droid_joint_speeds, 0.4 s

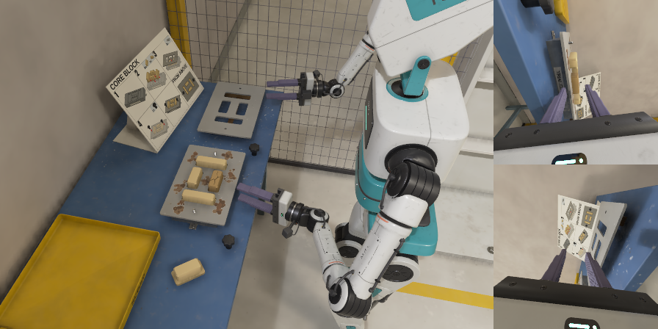R joints 63 88 -124 106 -94 -59 -103, 465 -419 937, 97 23 0, 0 0 -100, 47. L joints 20 36 -79 108 -70 -58 18, 478 62 882, 96 -28 -2, 4 6 100, 47. Torso joints 393. Base. Camera 300 920 1942, 13 -67 -73, -98 -19 0

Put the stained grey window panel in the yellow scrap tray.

[0.00, 0.00, 0.00, 0.00, 0.00, 0.00, 0.00, 0.63, 0.04, -0.07, -0.07, -0.13, -0.08, -0.08, -0.05, 0.63, 0.000, 0.000, 0.000, 0.000]
